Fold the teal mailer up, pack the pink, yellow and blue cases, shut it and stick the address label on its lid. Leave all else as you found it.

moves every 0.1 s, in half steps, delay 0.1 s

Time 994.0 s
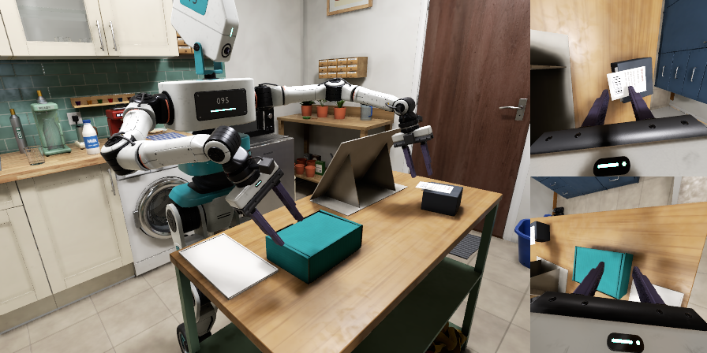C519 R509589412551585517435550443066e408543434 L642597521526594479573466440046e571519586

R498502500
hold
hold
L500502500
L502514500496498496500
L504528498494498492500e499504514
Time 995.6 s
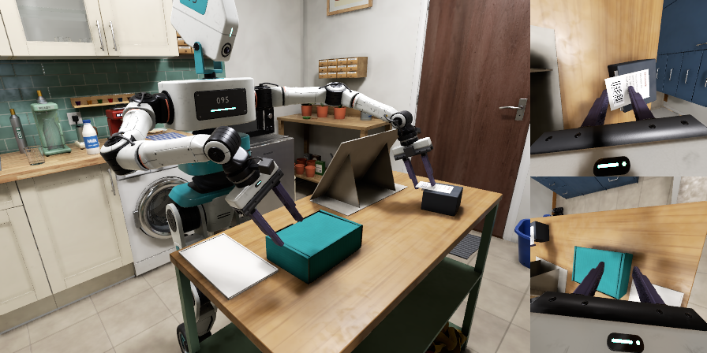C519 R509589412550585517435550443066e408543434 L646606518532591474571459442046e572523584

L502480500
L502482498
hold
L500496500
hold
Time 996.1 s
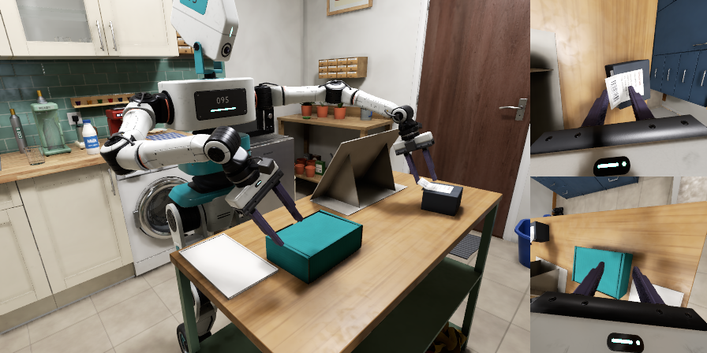C519 R509589412551585517435550443066e408543434 L646602518532591474571459442046e571521585

hold
L500502500500500500460
L500502500500500500460
L500500500500500500460
hold
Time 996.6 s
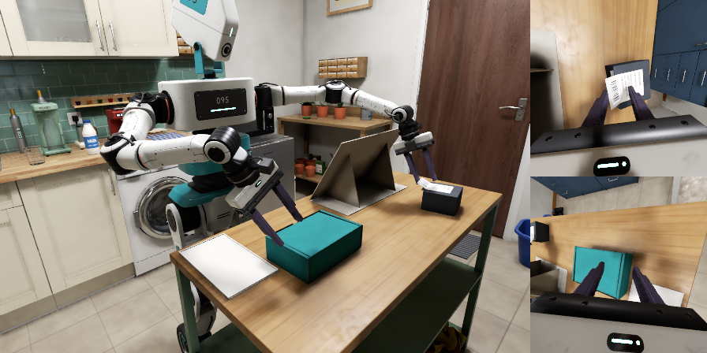C519 R509589412551585517435550443066e408543434 L646602518532591474571459442046e571521585

L500500500500500500460
L500500500500500500477
hold
hold
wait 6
L498498500
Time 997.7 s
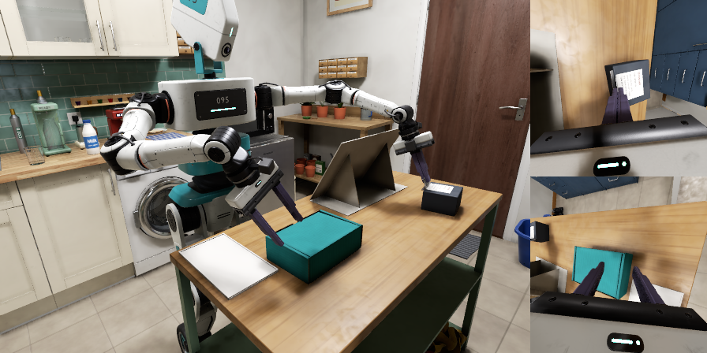C519 R509589412551585517435550443066e408543434 L646601518532591474571459442000e571521585

L500484500
L502466500
L504452498
L506446494
L508442492
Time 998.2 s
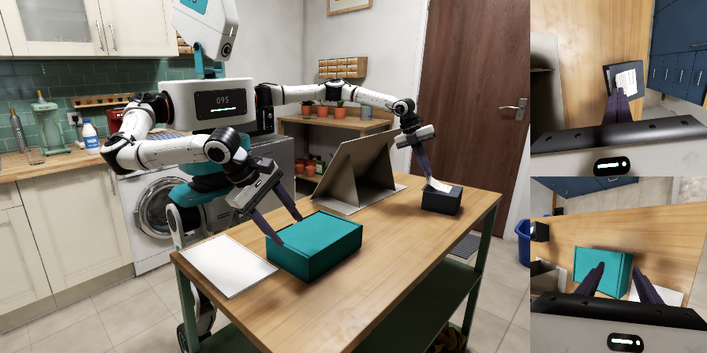C519 R509589412551585517435550443066e408543434 L647594518532591474571459442000e571519586

L508438490
L499434484
L485434477500502500500
L456448462
L428464445500504500500e494470506
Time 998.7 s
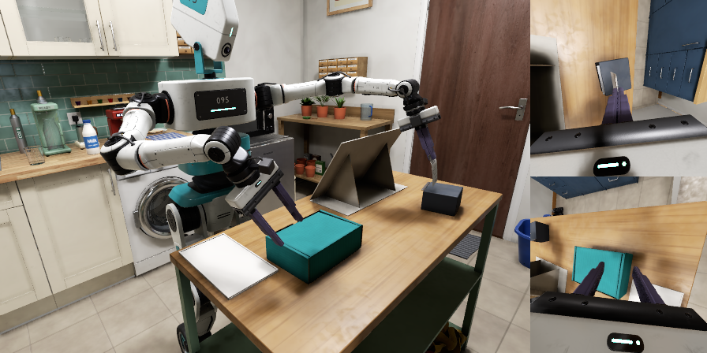C519 R509589412550585517435550443066e408543434 L643576512532591474570459442000e571512584

L409480431500506500500
L399490424500506500500
L397496420500506502500
L397496420500506502500
L397498422500506500500
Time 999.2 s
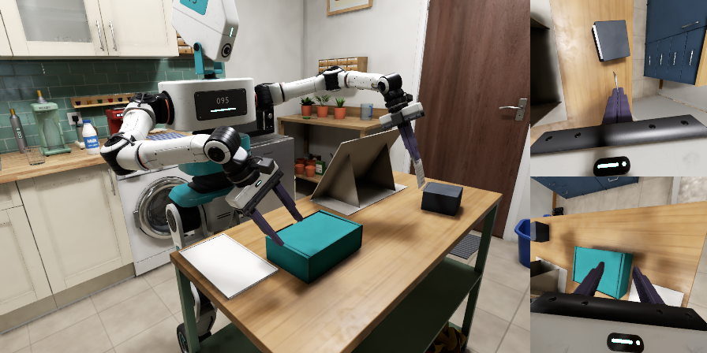C519 R509589412550585517435550443066e408543434 L617572491530591472567459438000e570507580

L395498424498506498500e494478458
L395500426498506498500e492478452
L393500428496506498500e490480446
R500500500 L393502428
L393500428496504498500
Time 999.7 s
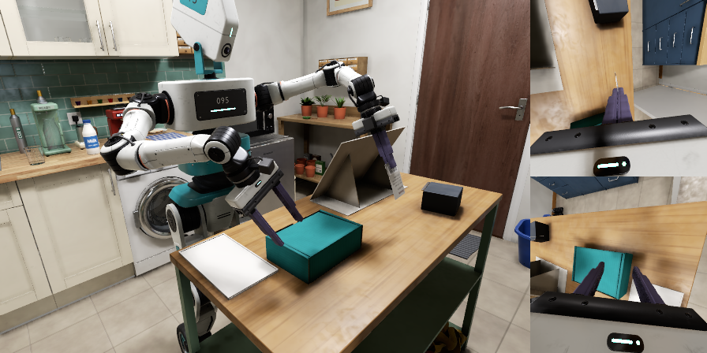C519 R509589412550585517435550443066e408543434 L588572471531590469563456436000e567501566

L391500430494506496500
L393502436492504494500e476482437
L414502451492502492500
L437502466492502492500
L449502476490502492500
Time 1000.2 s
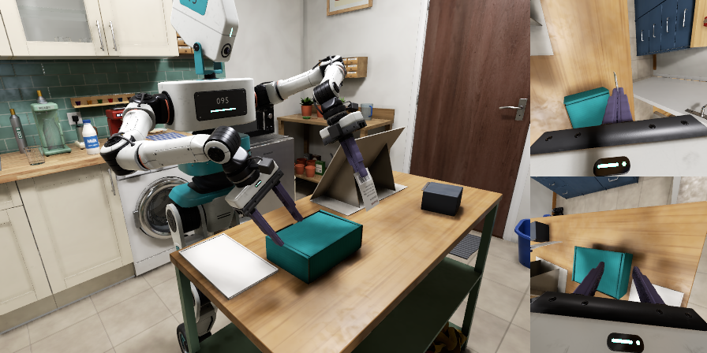C519 R509589412550585517435550443066e408543434 L563573456536585462558448437000e562498551

L447504476490502492500e499528474
L443504474492502492500e515594471
L443502472492502492500e513630465
L447502474490500490500e496628460
Re502500500 L443500472488500490500e480610455
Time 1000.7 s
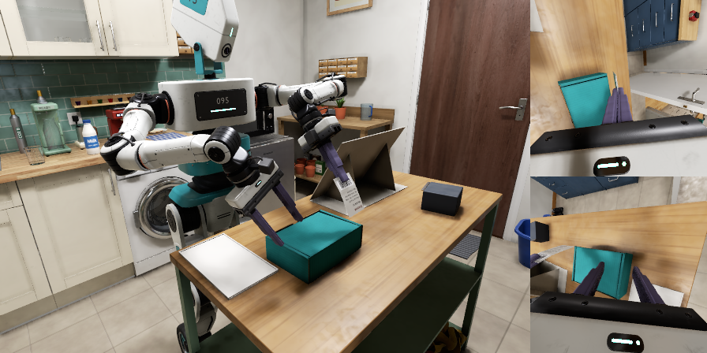C519 R509589412550585517435550443066e408543434 L549573450541580455553440441000e563514544

L429504471485502487500e462612449
L417508469481502483500e444618444
L411508469479500481500e430610445
L411506471477500481500e424592451
L439502482483500487500e447554470
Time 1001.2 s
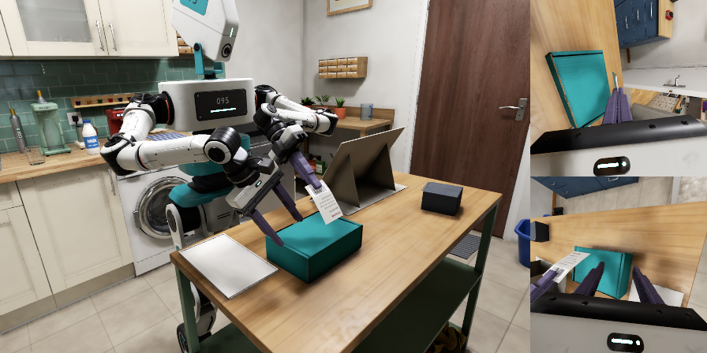C519 R509589412550585517435550443066e408543434 L528574442550565444544424451000e551544530

L476502493e478520489
hold
hold
R510506506500500500460 L512520490508502506500
R520510511500500500460 L519538479514502511500
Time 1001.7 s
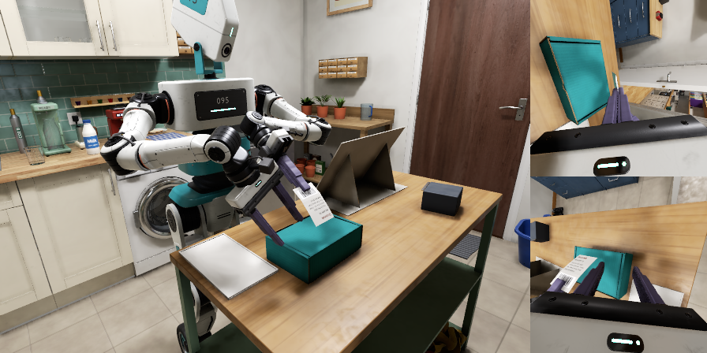C519 R509589412551585517435550443066e408543434 L523575440553561441541421455000e544551526

R527512513500500500460 L519546483512500512500
R527512513 L508544492508500510500
R527512513 L496542504506500506500
R527512513500500500460 L488538512
R524512511500500500473 L485536517
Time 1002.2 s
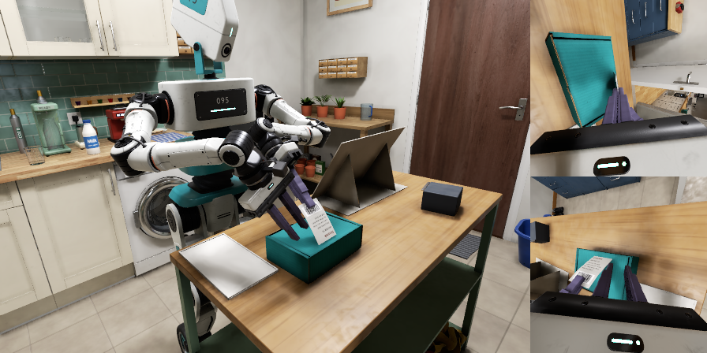C519 R516592416551585517435550443026e413544435 L525587438547570447547429447000e543554528

R524510511 L485534519
R524510511 L485534519502500502500
R527512513 L487534515
R527512513 L488532510
R525512513 L490532508502500502500
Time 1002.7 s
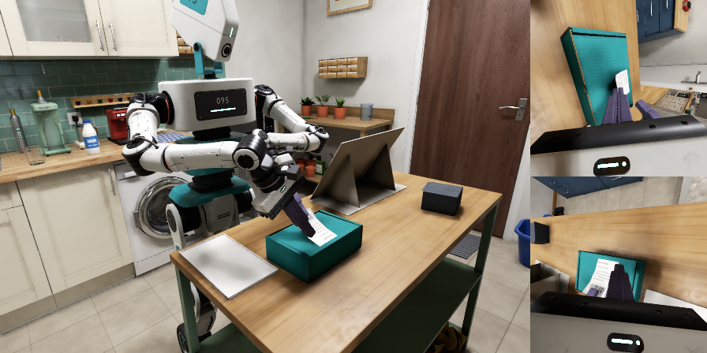C519 R523596419550585517435550443000e420545437 L521597442547571448547430447000e542559530

R525510513 L494526506
R529512515 L498520504502502502500
R543520532 L500510502
R554526548
R539530537 L500500500
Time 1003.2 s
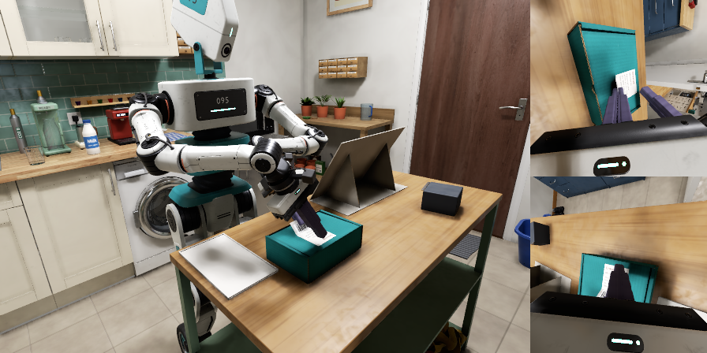C519 R534601427550585517435550443000e430546441 L520602444546572448548431446000e542562532

R514530511
R502520498
R500506498
R500492498
R496480502
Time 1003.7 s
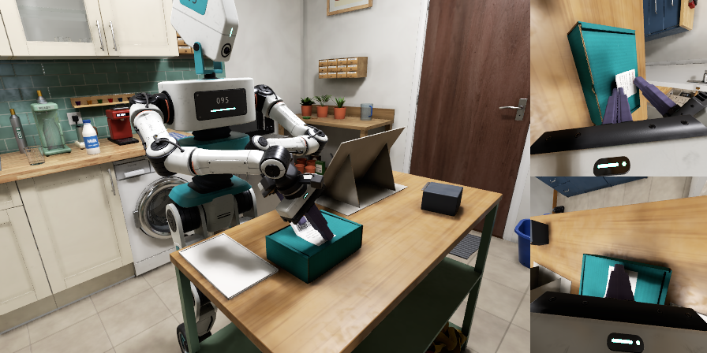C519 R536603428550585517435550443000e431547443 L520602444545572448548431446000e542562532

R481482521
R465496537
R473516529
R490524508
R500518500
